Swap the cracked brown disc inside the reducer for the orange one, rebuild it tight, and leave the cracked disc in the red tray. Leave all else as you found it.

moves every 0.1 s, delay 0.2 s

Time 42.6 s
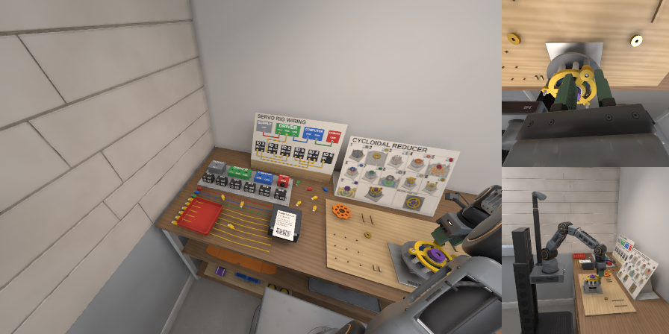C542 R659639315501600500599499488031e593557273 E518542

R502506500
R503512500499500500500
R502514500
R500512500500500500469
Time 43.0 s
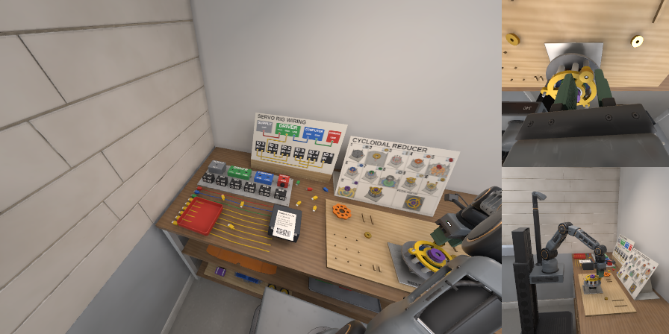C542 R660641315501600500599499488031e593557273 E518542

hold
R500502500
hold
hold
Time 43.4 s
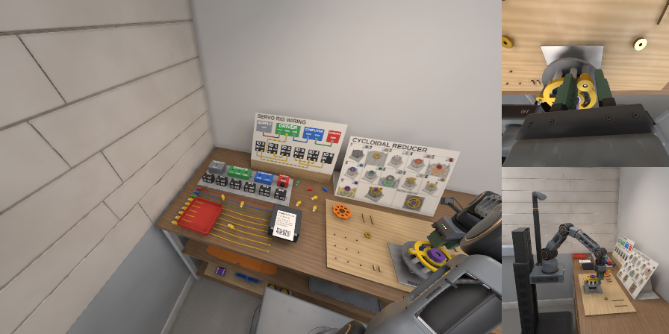C542 R660645315501600500599499488031e595559274 E518542

hold
R501500500500496500500
R501500500500476500500
R501500500500454500500
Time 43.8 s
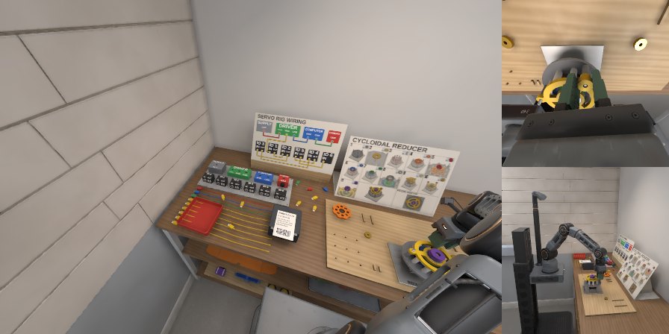C542 R660645315500600500599500490023e595559274 E518542

R501500500500443500500
R501500500500445500510
R501500500500465500504
R501500500500487500500
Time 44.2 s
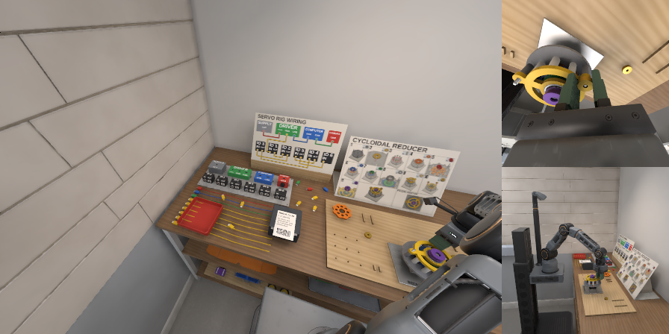C542 R660645315501600500581500559023e595559274 E518542

hold
hold
hold
R501500499
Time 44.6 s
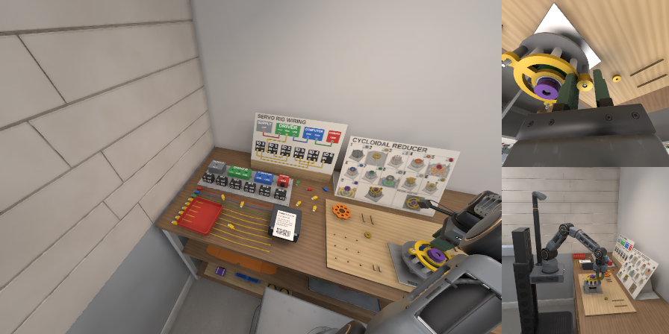C542 R660645315501600500573500568027e595559274 E518542

R507500494
R513500490
R509499490
R499500496
R485500510
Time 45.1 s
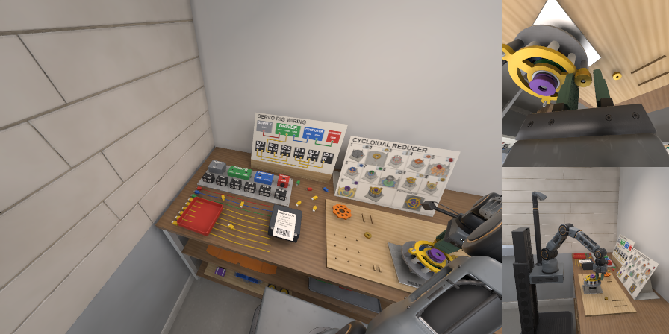C542 R663645312500600499573500568028e597560273 E518542

R477500523
R483499521
R498499509
R515500490
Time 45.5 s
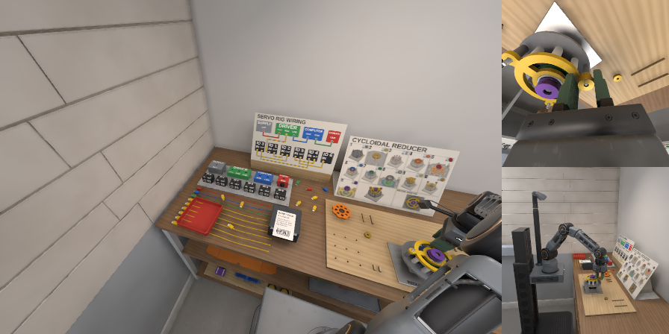C542 R657645317501600499574500568027e593558275 E518542

R524500477
R518500480
R503500492
R486500510
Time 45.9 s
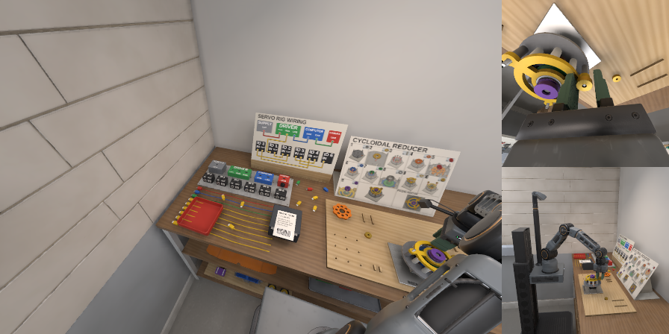C542 R662645313500600499574500568028e596560274 E518542

R477500522
R484500520
R498499509
R515499491
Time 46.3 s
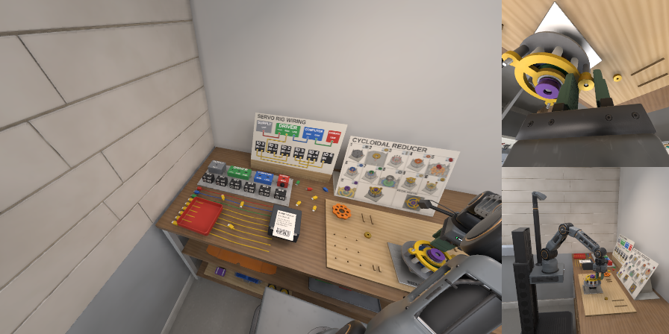C542 R658645316501600500574500568027e594558274 E518542

R524500477
R518500480
R503500491
R485500509
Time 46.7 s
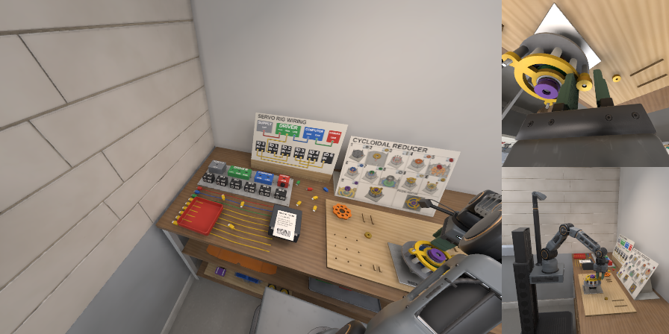C542 R662645313500600499574500568028e596560274 E518542

R477499522
R483499521
R498500509
R515500490
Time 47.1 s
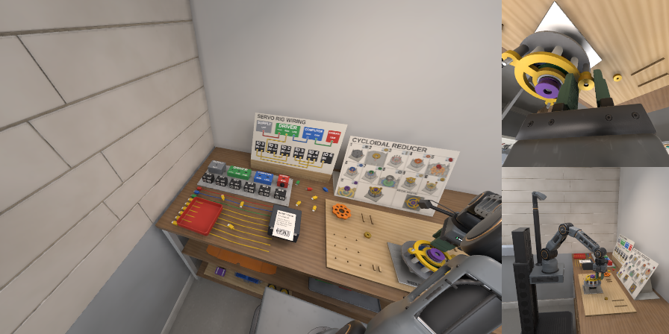C542 R658645316501600500574500568028e593558274 E518542

R524500477
R518499480
R503500491
R485500510
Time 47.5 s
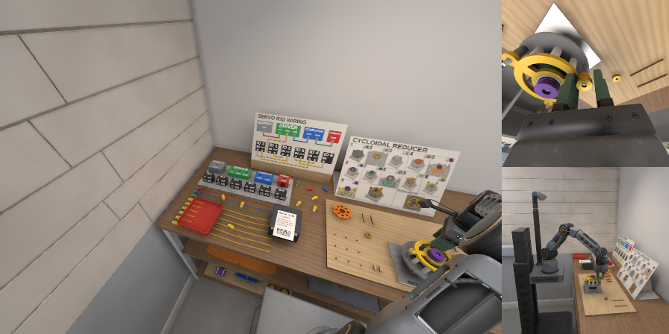C542 R662645313500600499574500568028e596560274 E518542

R476499523
R482500519
R494500509
hold
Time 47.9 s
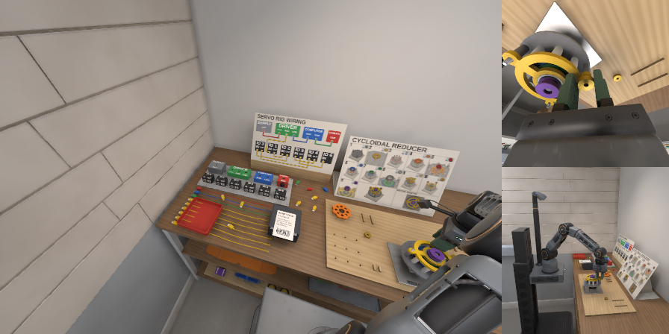C542 R658645316501600500574499568027e593558274 E518542

hold
hold
hold
R501500502
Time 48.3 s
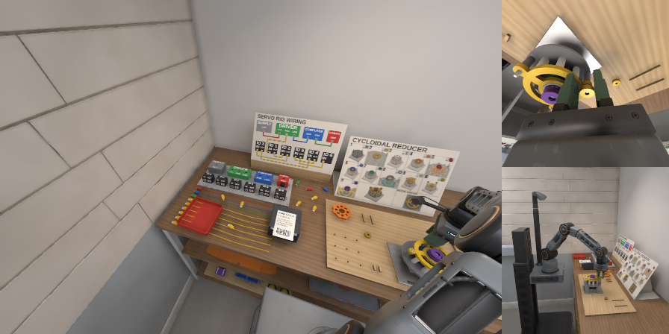C542 R657645318501600499573500568027e593558275 E518542

R503499501
R514499490
R524499478
R518499480
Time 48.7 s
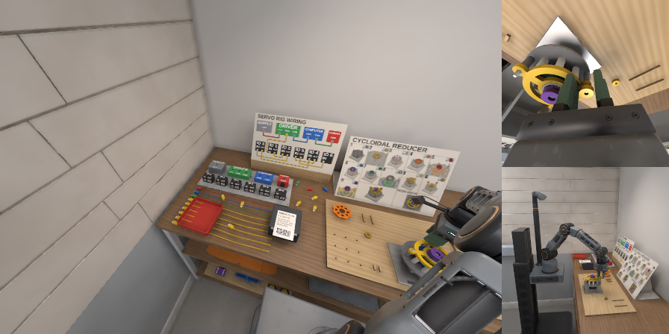C542 R659644317500600499574501568028e595559275 E518542

R503500492
R485500510
R477500522
R484500520
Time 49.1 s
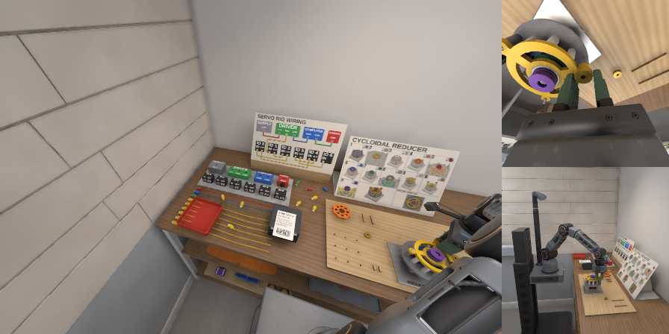C542 R662644312500600500574500568027e596559273 E518542

R498500508
R516500490
R524500477
R518500480
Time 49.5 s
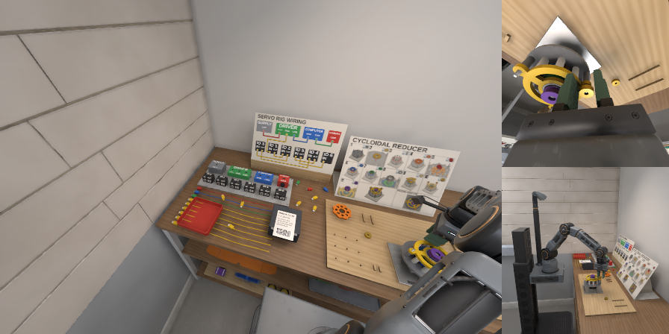C542 R659644317500600499574500568028e595559275 E518542

R503500492
R486500510
R477499522
R484499520
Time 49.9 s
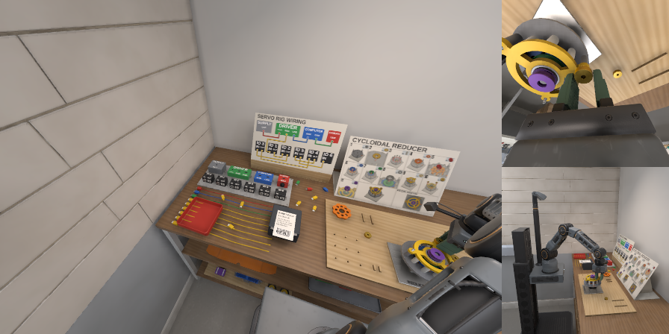C542 R661644313501600500574500568027e595559273 E518542

R498499509
R515500490
R524500477
R518500480
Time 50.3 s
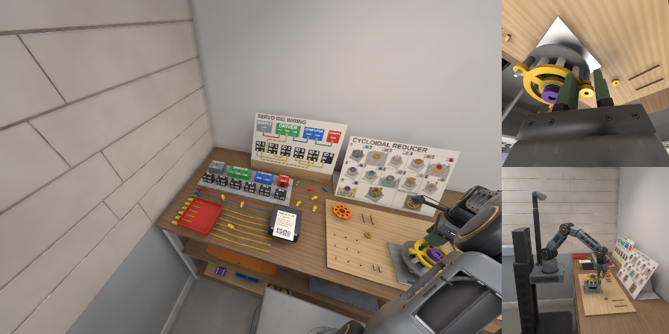C542 R658644318500600499574500568028e594559275 E518542

R503500492
R486500510
R477500522
R484500520
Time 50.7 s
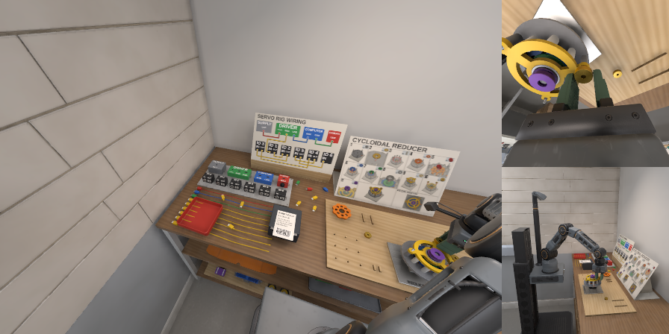C542 R661644313501600500574500568028e595559273 E518542

R498500509
R515500490
R524500477
R518499480
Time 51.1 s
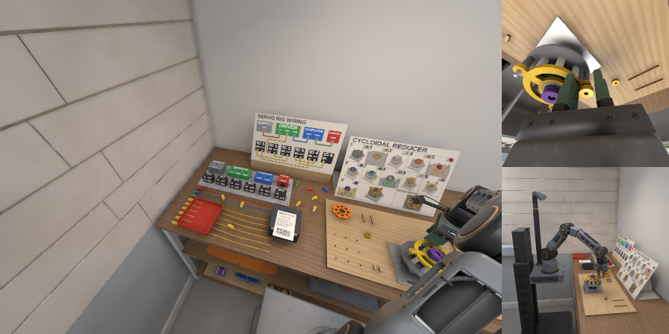C542 R659644317500600499574500568028e595559275 E518542

R503500491
R486500509
R477499522
R484500520
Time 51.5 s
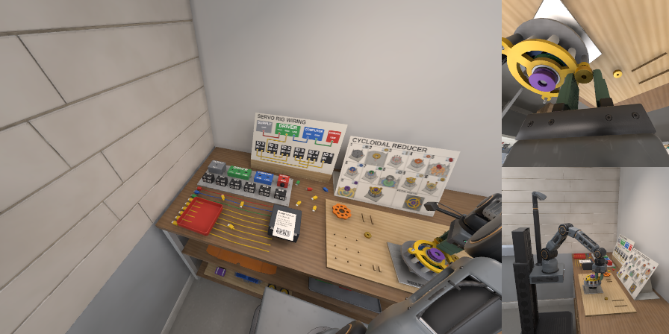C542 R662644312501600500574500568028e596559273 E518542

R499500508
R516500490
R523500478
R516500481
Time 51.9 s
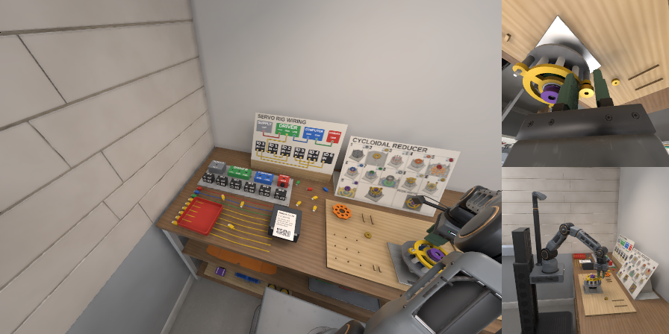C542 R659644317500600499574500568028e594559275 E518542

R503500491
R493500504
R490499512500500500496
R493499510
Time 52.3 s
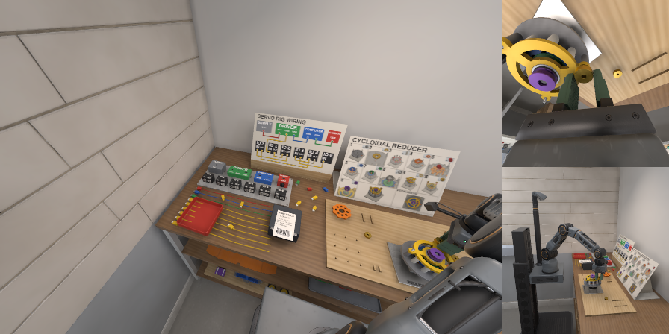C542 R662644312501600500573500568027e595559273 E518542

R497500504
hold
hold
hold
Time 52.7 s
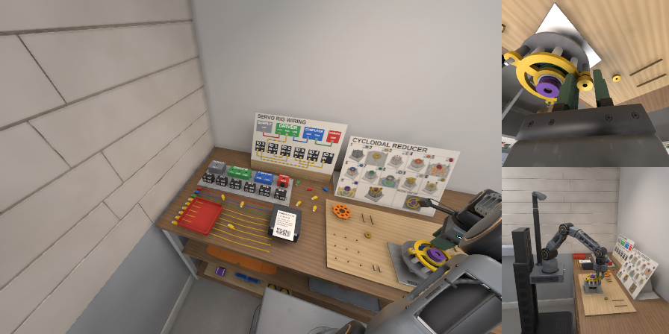C542 R660644315500600499573500568027e594559274 E518542

hold
hold
R500500500500500500496
hold
R500499500500496500500
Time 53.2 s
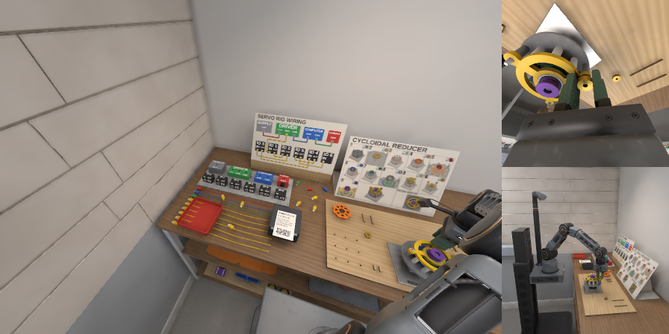C542 R660644315500600499573500568024e594559274 E518542

R500499500500475500500
R501498500500458500506
R500498500500468500500
R500499500500488500500
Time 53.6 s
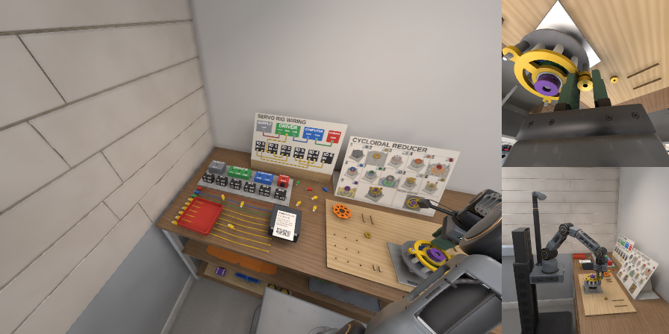C542 R660644315500600499562500578023e594559274 E518542

hold
hold
R500494500
R501488502
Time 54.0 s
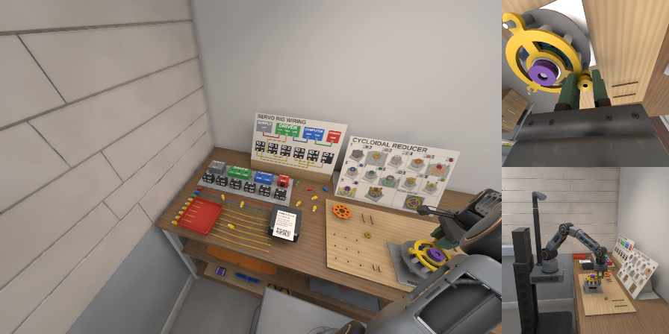C542 R660643315500600499538501593023e594559274 E518542

R506484509500501500500
R512485519500502500500
R520494532500504500500
R525507541500506500500
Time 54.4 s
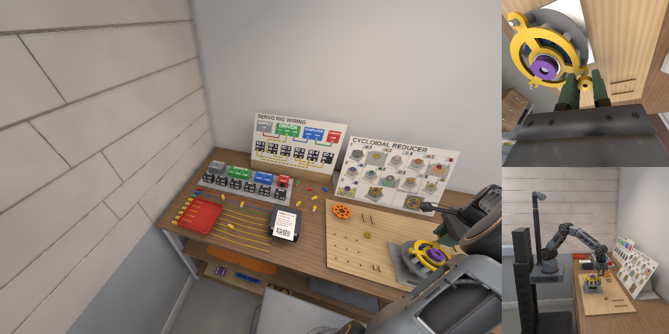C542 R662638318501600499539501592023e595560276 E518542

R525523541500506500500
R522536535501505500500
R515546523501504500500
R509552513
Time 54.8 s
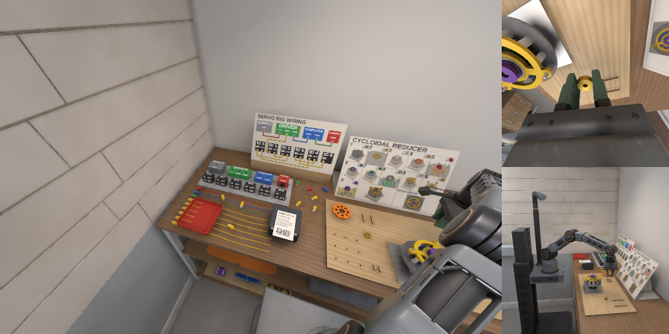C542 R670641332500600499545501589023e603574284 E518542

R503548506
R501541502
R500529500
R500519499
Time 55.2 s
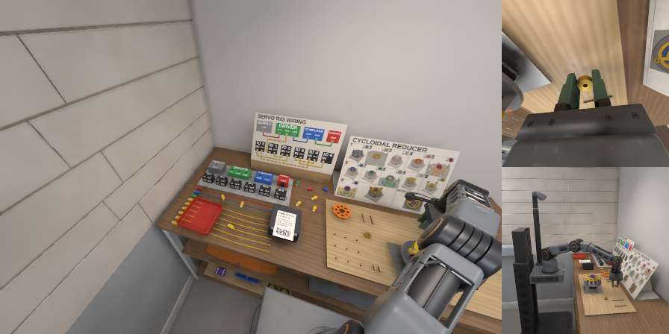C542 R675661339500600499548501588023e609591290 E518542

R500509499
R500503500
hold
hold
